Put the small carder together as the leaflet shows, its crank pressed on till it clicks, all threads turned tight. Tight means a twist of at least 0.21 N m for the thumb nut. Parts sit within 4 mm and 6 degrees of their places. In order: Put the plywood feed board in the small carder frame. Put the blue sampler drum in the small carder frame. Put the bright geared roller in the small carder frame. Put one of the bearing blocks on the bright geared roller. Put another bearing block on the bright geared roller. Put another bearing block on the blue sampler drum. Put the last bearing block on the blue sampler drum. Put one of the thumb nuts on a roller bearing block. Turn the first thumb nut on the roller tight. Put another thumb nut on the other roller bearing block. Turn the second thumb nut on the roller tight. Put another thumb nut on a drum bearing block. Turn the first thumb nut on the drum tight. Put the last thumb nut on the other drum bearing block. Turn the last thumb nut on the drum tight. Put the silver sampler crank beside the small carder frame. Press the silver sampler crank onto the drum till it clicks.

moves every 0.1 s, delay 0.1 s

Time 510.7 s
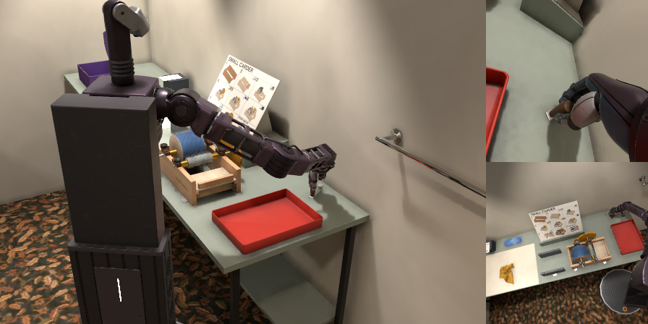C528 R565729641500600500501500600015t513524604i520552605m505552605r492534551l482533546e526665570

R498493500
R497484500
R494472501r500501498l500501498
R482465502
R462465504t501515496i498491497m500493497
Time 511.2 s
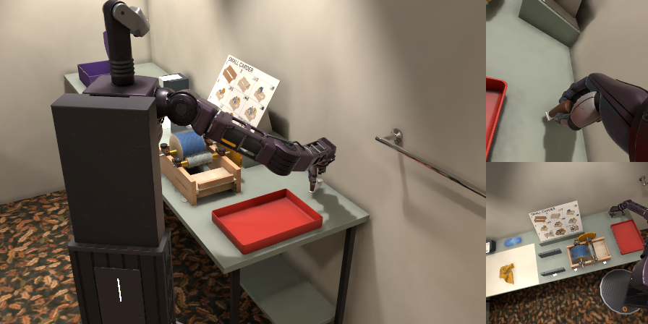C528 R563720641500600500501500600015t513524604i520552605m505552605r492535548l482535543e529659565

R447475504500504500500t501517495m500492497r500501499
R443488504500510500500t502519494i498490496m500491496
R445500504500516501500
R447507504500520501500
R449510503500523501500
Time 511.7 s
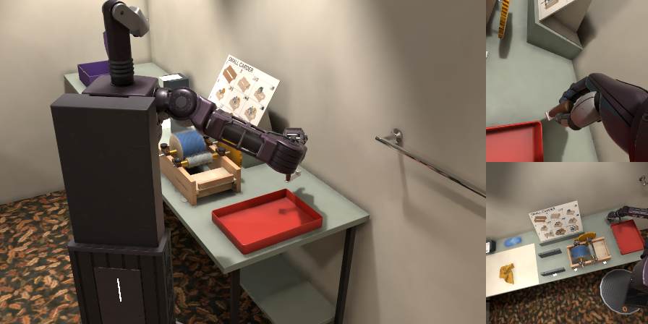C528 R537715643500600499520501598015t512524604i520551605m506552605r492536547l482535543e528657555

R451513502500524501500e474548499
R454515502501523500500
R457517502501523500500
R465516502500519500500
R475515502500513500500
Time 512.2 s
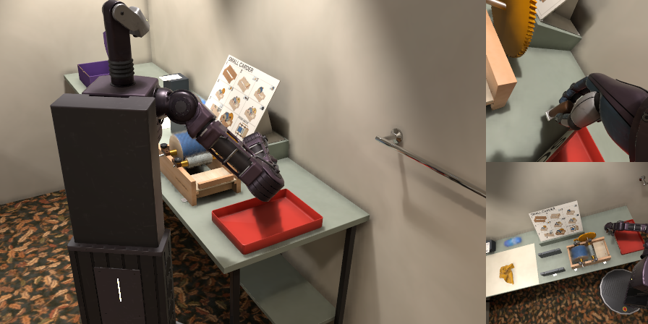C528 R516722643500600500556500583015t512524604i520551605m506552605r492536547l482535543e513680557

R486511501500507500500
R494506500
hold
hold
hold
R499501500
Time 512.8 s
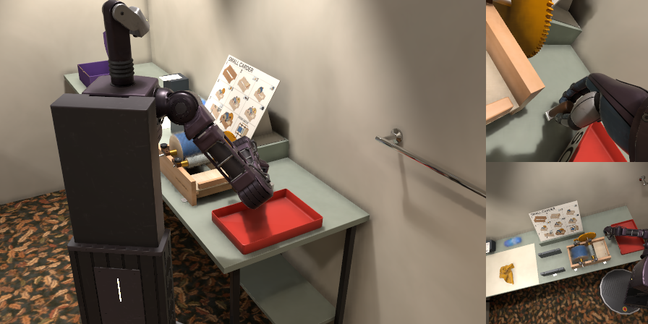C528 R512725644499600500561500579015t512524604i520551605m506552605r492536547l482535543e509684558

R499503500
R499506500500500499500
R499507500
R499506501
R499504501
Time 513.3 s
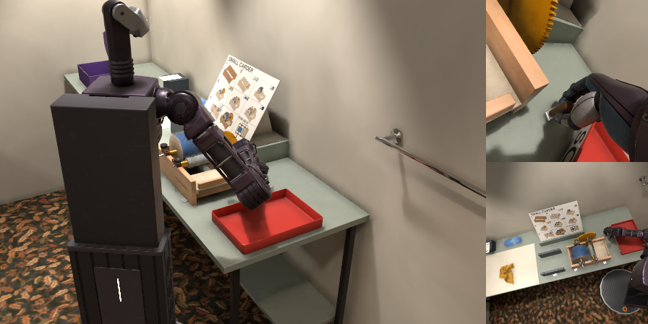C528 R512728644500600500561500580015t512524604i520551605m506552605r492536547l482535543e508685557

R499502500
hold
hold
hold
R499499501t502510497i499495498m499495498
R499498501t499500500i500499500m500499500
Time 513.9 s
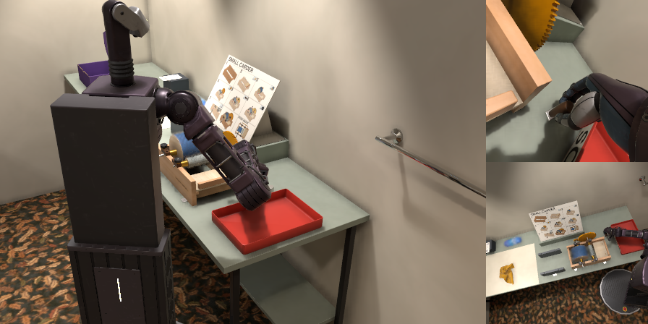C528 R512729643500600500561500580015t512524604i520551605m506552605r492536547l482535543e508685557

R499495501t500498500i500502500m500502500
R499491500t500496500i500504500m501504500
R500483500500499500500t500491500i500512500m500512500r500500501l500500501
R501475500500496500500t500487500i500515500m500515500r500497503l500499504
R504474502500489500500t500491500i500511500m499511500r500498505
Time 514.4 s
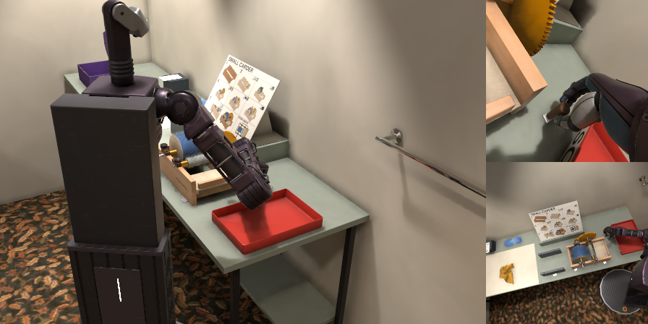C528 R512724644500600500560500580029t512517605i520559605m506559605r492536548l482535543e510683557

R508478504501481501500t500496500r500499503
R512485506501474501500r500500502l501498503
R514490507501471502500r500501503l501499503
R515494507501470502500e530454502
R514497507502471502500r500501503e528453507
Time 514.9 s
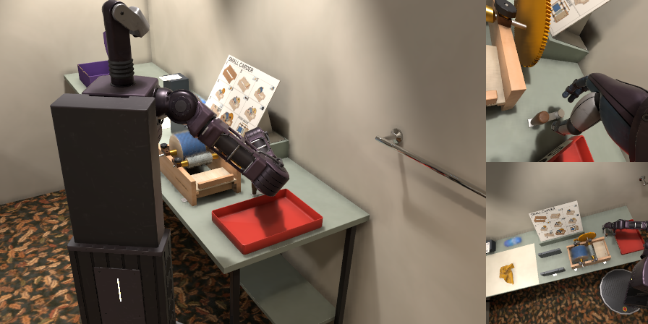C528 R517715646498600501526500597044t512511605i520567605m505567605r492534553l482532549e524665557

R513499506502471502500r500500502l500500501e526451514
R512502505501471502500e521457520
R513504505500471502500e514471523
R514506505500471502500
R511508504501471502500
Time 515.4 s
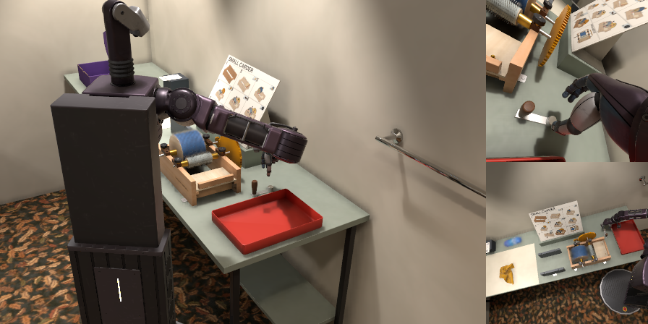C528 R524716648495600500476498597044t512511605i520567605m505567605r492534555l482533550e532649565

R507512503501470503500
R504517502500471503500
R503521502500473502500
R501520502500480501500
R499516501500487501500
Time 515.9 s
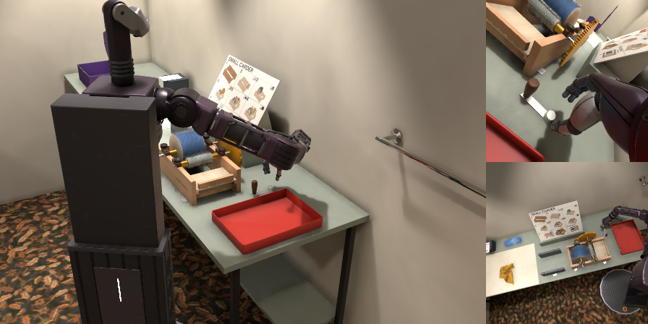C528 R528724650490600498435496576044t512511605i520567605m505567605r492534555l482533550e527664577

R499509499500494500500
R499504499
hold
hold
hold
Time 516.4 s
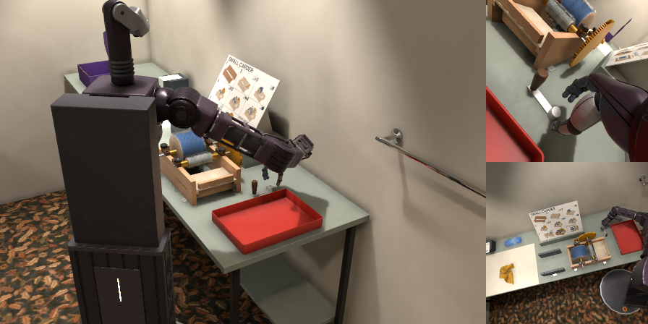C528 R528728650490599497429495570044t512511605i520567605m505567605r492534555l482533550e526666579

R498503501500497500500t500505500i500495500m500495500
R497507501500495500500
R496512502500494500500t500505500i500495500m500495500
R496514501499495500500t500505500i500495500m500495500
R497514501t500504500i500496500m500495500
R498512500t500505500i500496500m500495500
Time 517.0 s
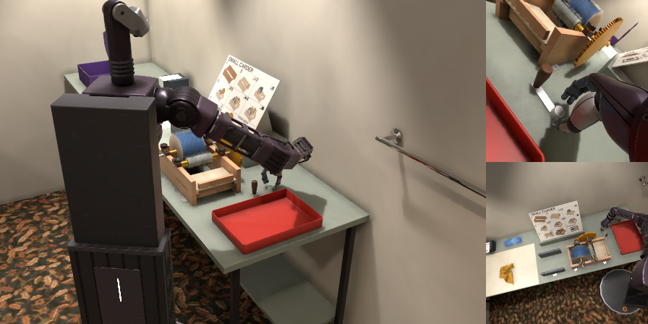C528 R527733650490599495424495565031t512517605i520560605m505561605r492534555l482533550e523669584

R499508500t500505500i500496500m500495500
R499505500t500505500i500496500m500495500
Rt500505500i500496500m500495500
Rt500505500i500496500m500495500
Ri500496500m500495500
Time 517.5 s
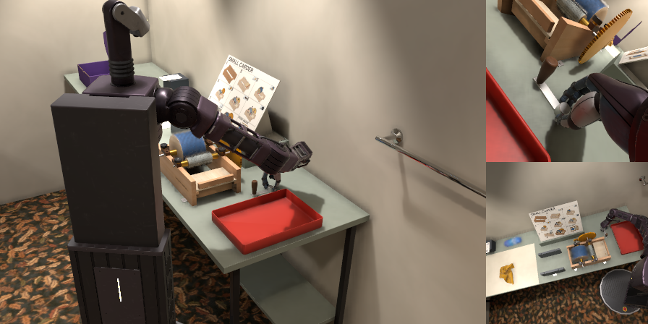C528 R527736650490599495424495564018t512523605i520555605m505554605r492534555l482533550e522671585

Rt500500499i500495500m500500499
Rt500503499i500499500m500498499
Rt501511497i499498499m500495498r500500499
Rt502518495i499495498m500492497r500500497l500500498
R499497500l501500498
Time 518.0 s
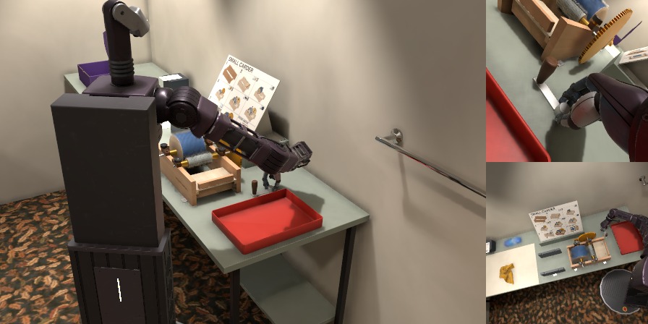C528 R527736650490599495424496564015t513525605i520552605m505552605r492534555l482533550e522671585

R499492500t501515496i499494498
R498479500500499499500i498493498r499500498l501500498
R498464500501499499500r499500498
R497449502502500498500r500500498l500500498
R494439505502500497500t501515495m500492497r500500498l500500498
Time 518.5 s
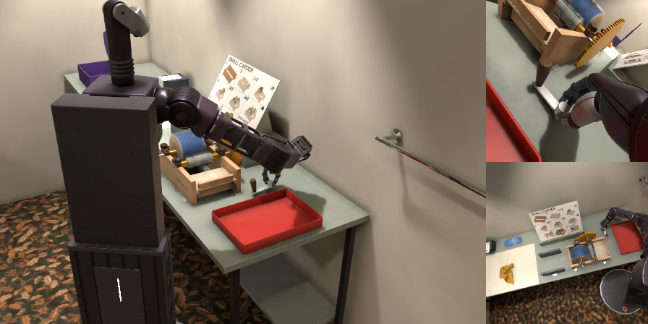C528 R527726651492600496423496564014t513526605i520553605m505552605r491534551l483533547e526664580

R488435509503500494500t501517494i499492497m500491497r500500498e519460489
R483437514504499491500t501519493i499491496m500490496r500500498l500500498
R478446518506499488500t501520493i498490496r500501498l500501498
R474458523508499485500
R475474522509499485500i498491497
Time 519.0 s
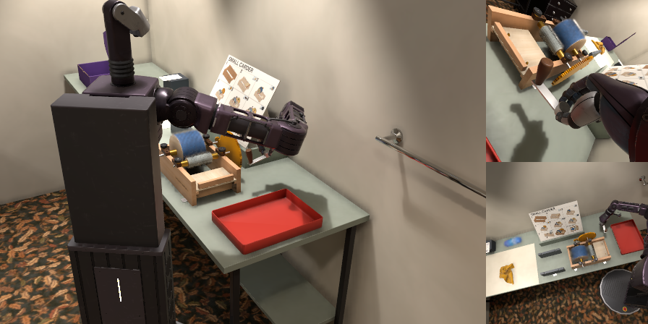C528 R520697657507600503423504563014t513526605i520552605m506552605r492534548l482533544e533648578

R481489517508499488500
R488498510505499492500r500501499l500501499
hold
R498500501501500499500
hold
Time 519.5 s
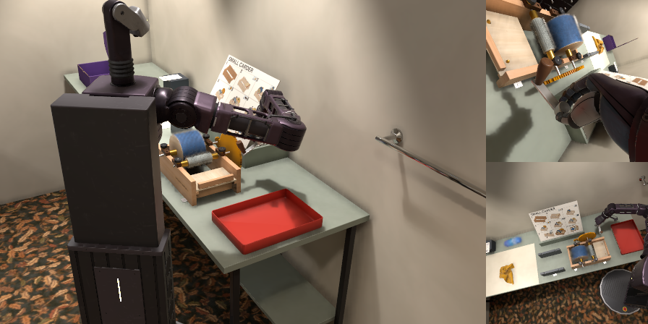C528 R514693663523597512423510563014t513526605i520552605m506552605r492536547l482534543e533649580

hold
hold
B497505500
B491515500
B484526501
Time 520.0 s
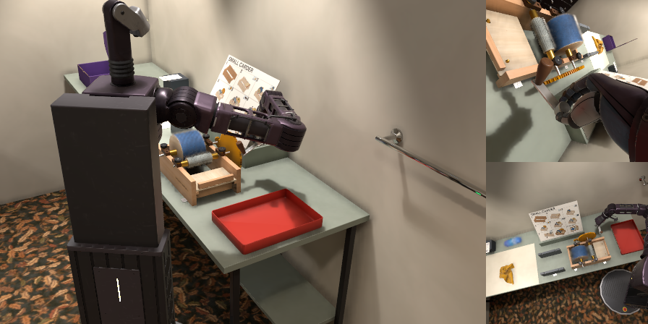C528 R513694663522597513423510563014t513526605i521552605m506552605r492536547l482535543e530649579

B477535501
B472543501
B468550501
B465554501
B463556501
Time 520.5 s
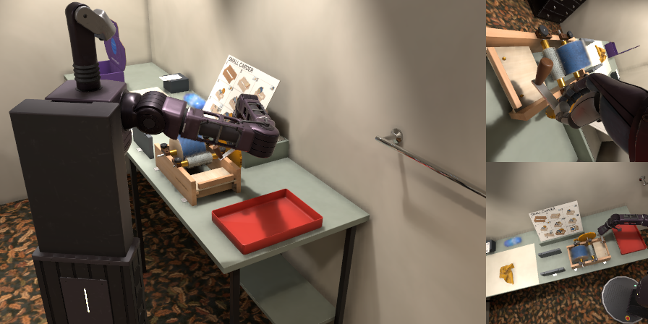C528 R488693650523597513423510563014t513526605i521552605m506552605r492536547l482535543e506649566

B464557501
B466554501
B468550501
B471544501
B476537501
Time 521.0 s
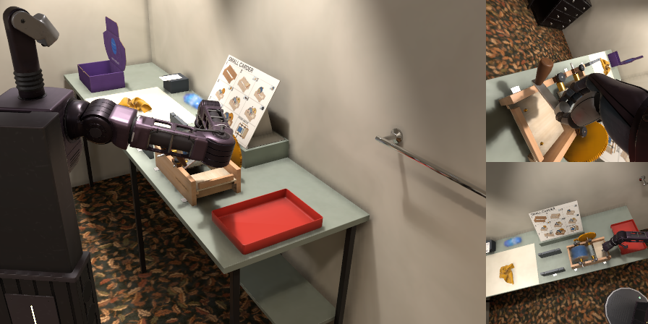C528 R459693634523596513422510562014t513526605i521552605m506552605r492536547l482535543e478649551

Rt503519493r499501500l500501500 B482528501
B489517500
hold
hold
hold
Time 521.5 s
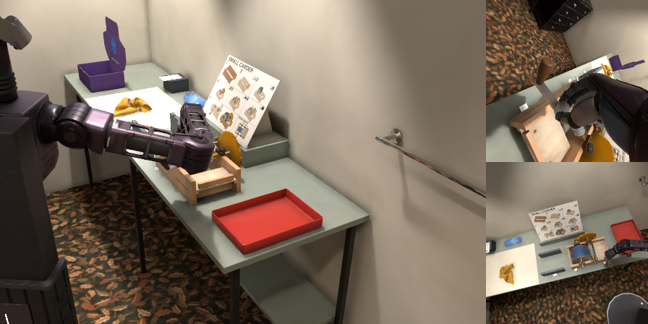C528 R450693630523596513422510562014t514526605i521553605m506552605r491536547l481535543e469649546

hold
hold
hold
hold
hold
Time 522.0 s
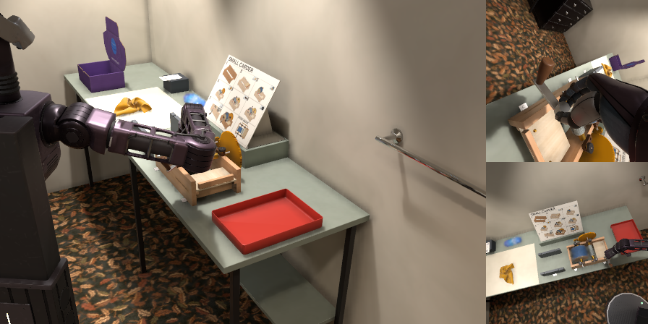C528 R450693630523596513422510562014t514526605i521553605m506552605r491536547l481535543e470649546

R497489502
R493478504500500499500t501519493i498490497
R486473512504499493500
R479477520507499485500
R473489528511499478500e490517529
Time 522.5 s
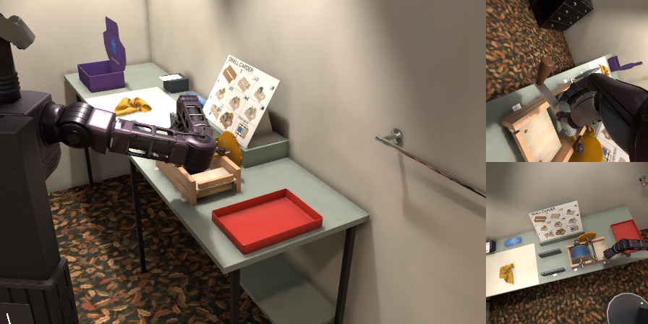C528 R446684634532593518423514562014t514526605i521553605m506552605r491536547l481535543e469650551

R470503532513499475500e487517533
R469517534514499475500e483522533
R469526534514498475500e476531533
R470534533513498476500
R471539532512498477500
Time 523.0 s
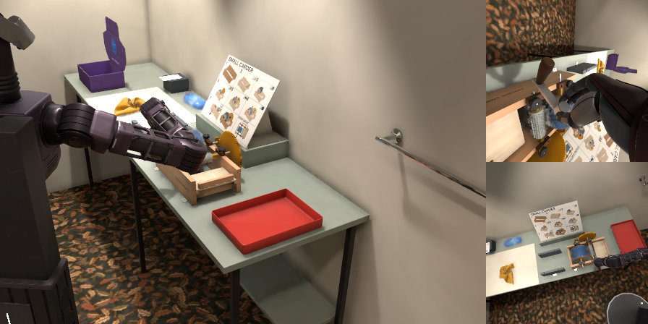C528 R433692651565567536431531566013t514526605i521553605m506552605r491536547l481535543e458663568

R471542531512499479500
R472544530511499479500
R472546528511498479500e453537514
R474544525510498480500
R473534516508498484500
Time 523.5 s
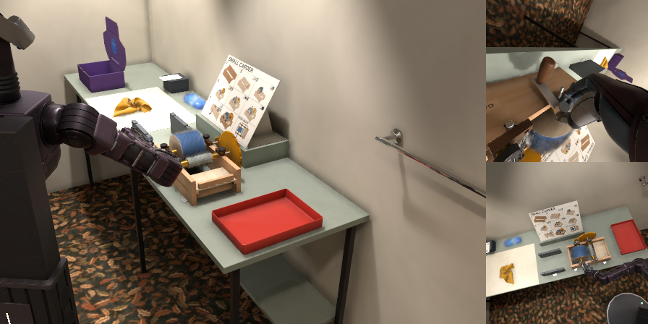C528 R421711667582532547443540572013t514526605i521553605m506552605r491536547l481535543e437681577

R474522507506499489500t500519493
R479510501504499494500t500516495i498492497m499491497
R483506500t501522493m499494498
R489504501t501524492m499495498
Rt501516495i499494498m500496498
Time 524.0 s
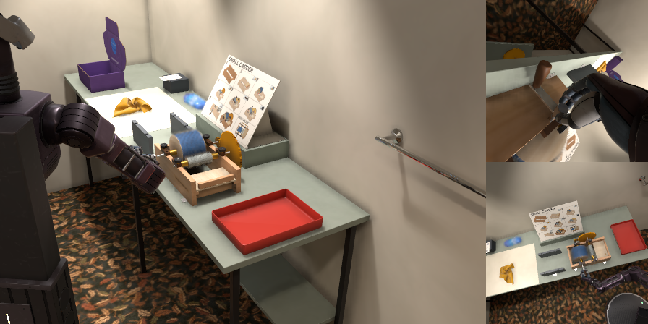C528 R412716669584520550447541574014t512525605i520553605m505551606r491536547l481535543e427686579

hold
Rt501514496
R500499499m500494497
hold
hold
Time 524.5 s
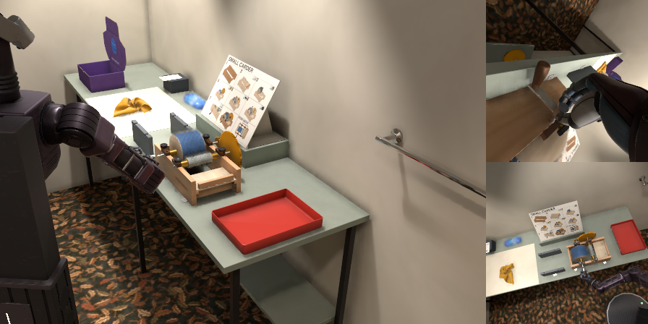C528 R412717669584521550446541574014t512525605i521553605m505551605r491536547l481535543e427686579

R500499499499498502500
R500498499498496505500
R501498499498494507500
R501497499498493508500
R501498498498493507500
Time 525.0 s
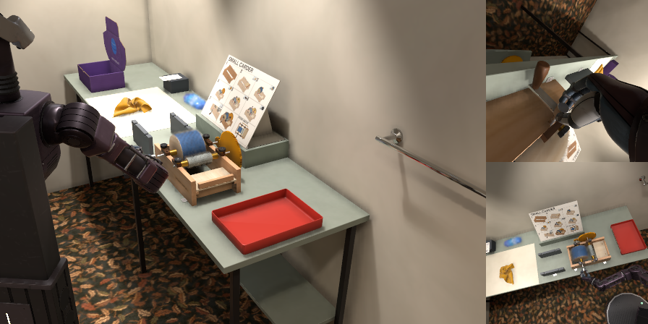C528 R412716669578529555438538569014t512525605i521553605m505551605r491536547l481535543e432684578

R501498498498494506500
R500499499
R499499500499499502500
hold
hold
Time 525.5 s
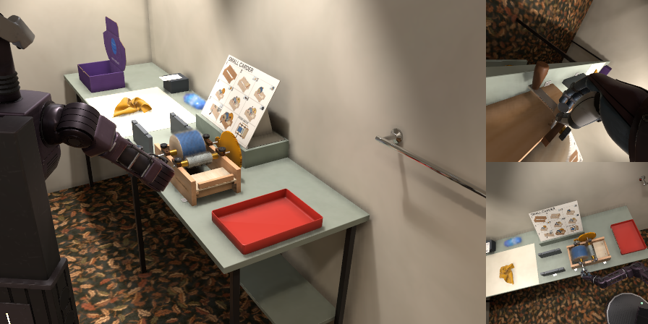C528 R413716669574535558432536564014t512525605i521553605m505551605r491536547l481535543e435683577

hold
R500500500502503501500t502515495i498492497m499494498
R501500501503505502500
R501500502502505502500
R502499502
R503499502i498491497
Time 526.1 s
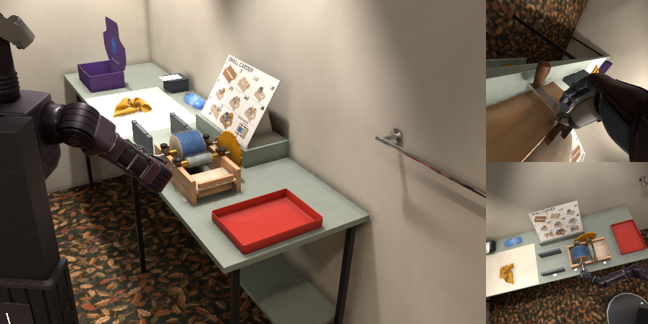C528 R413716670576535555435533569014t512526605i520553605m504551605r491536547l481535543e433684577

R505499503t503517494i498490497m500493497
R505499503t503519494i498489497m500492497
R506499503t502520493i498488496
Rt501519493
Rt500518493
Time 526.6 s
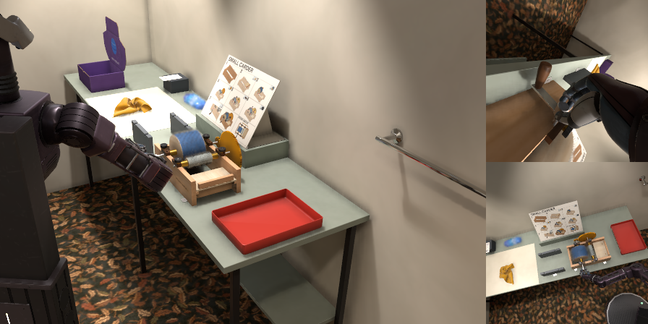C528 R415716670576535555435533568014t514527604i520555606m504551605r491536547l481535543e434683577

hold
hold
Rt499517494i498486495
R502499501
R500499500
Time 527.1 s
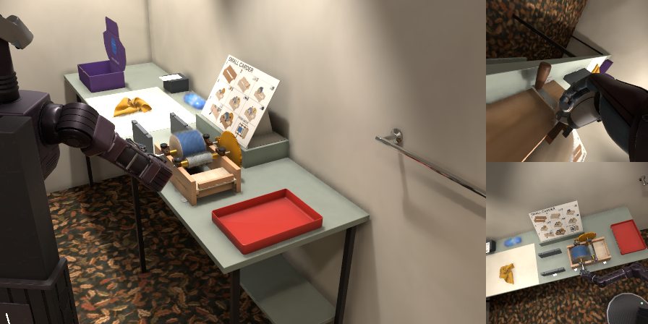C528 R415716670576535555435533568013t514527604i521555606m504551605r491536547l481535543e434683577

R497499498
R495500497
R493500496
R492499496
R494499497
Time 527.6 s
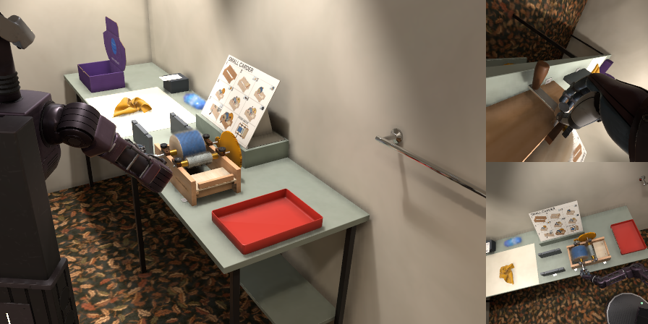C528 R413716669576535555435533569013t512527604i521553605m504552606r491536547l481535543e433684577

hold
hold
R499499499
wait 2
R501500500502500500500
R502500501503500500500
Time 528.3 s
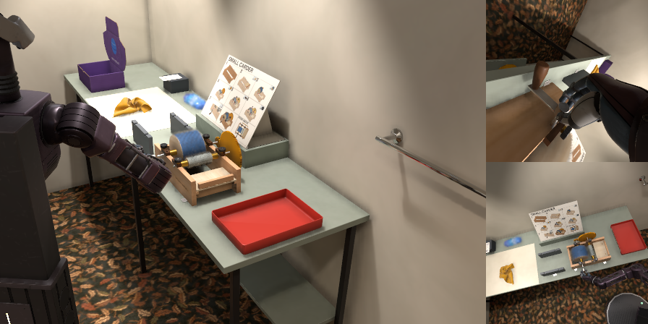C528 R412716669576535555435533569013t512527604i521553605m504552606r491536547l481535543e433684577

R504500501
R504499502
R504499503501501500500
R504499503
R504499503
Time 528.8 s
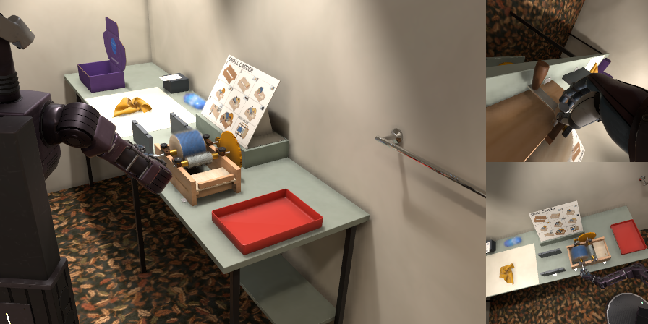C528 R414716670576534555436530570013t511527604i521553605m504552606r491536547l481535543e433684576

R506499503
Rt503518494m500491496
hold
hold
R504499502
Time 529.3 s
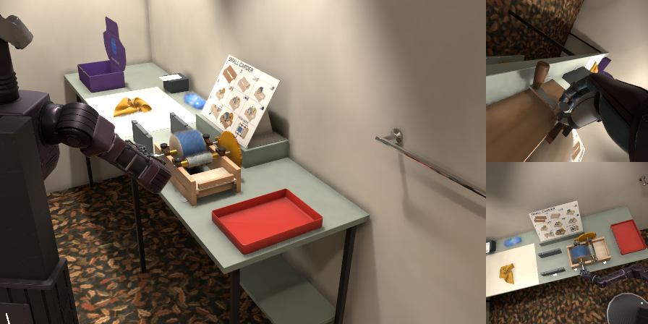C528 R415716670576534556435530570013t513527604i521554605m504551605r491536547l481535543e434684576

R502499501
R500499499
R498499498
R495500496
R493500496
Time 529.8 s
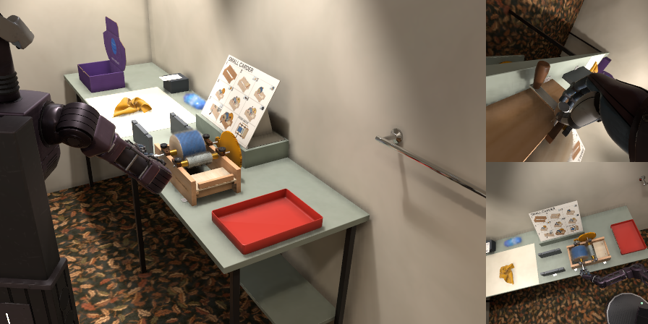C528 R415716670576533555436530570014t513526604i521553605m504551605r491536547l481535543e433684576

R492499496
R494499497
hold
hold
hold
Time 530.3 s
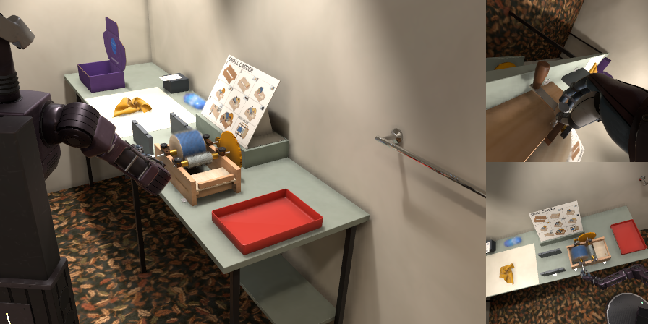C528 R412717669576533555436530570014t512526604i521553605m504551605r491536547l481535543e433685576

R500499501499500498500
R502499502498500497500
R503499502
R504499502
R504499502
R504499502
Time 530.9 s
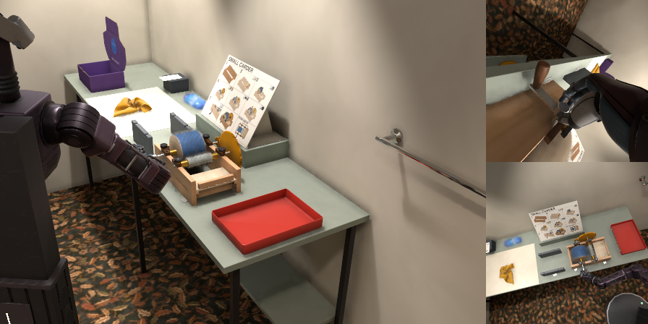C528 R414716670577532555437533570014t512526604i521553605m504551605r491536547l481535543e433684577

R505499503
R505499503
R504500502
hold
hold
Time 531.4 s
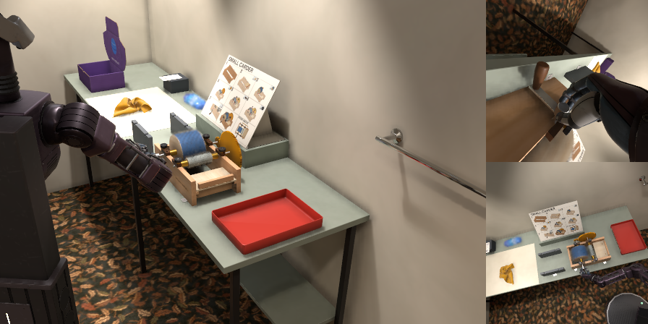C528 R416716671577532555437533570014t512526604i521553605m504551605r491536547l481535543e433684577

hold
R502500501t503524491i497484494m501489495
R504500503t503525490
R506500504
R506500504t505526490
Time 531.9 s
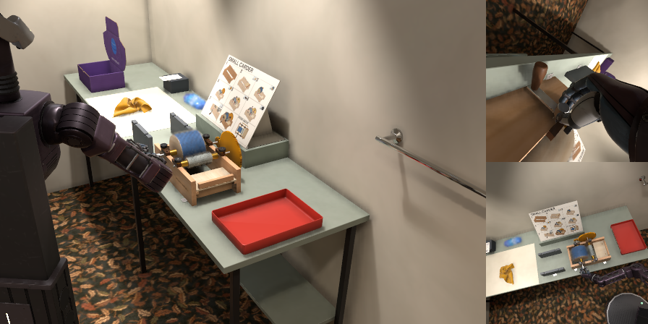C528 R417716672577532555437533570013t511526604i521552605m506551605r491536547l481535543e434683577

R506500503
R507500504
R507500504
hold
R504501503
